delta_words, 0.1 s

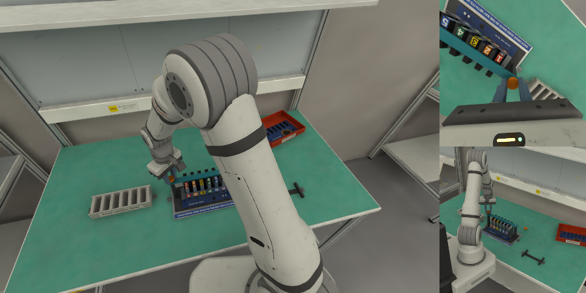R -181 628 429, 0 100 0, -58 0 -81, 23. Base. Camera 775, 0 73 68, 100 0 0

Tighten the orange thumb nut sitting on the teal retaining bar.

R down 1 tipaway 0 open 15 B500500500
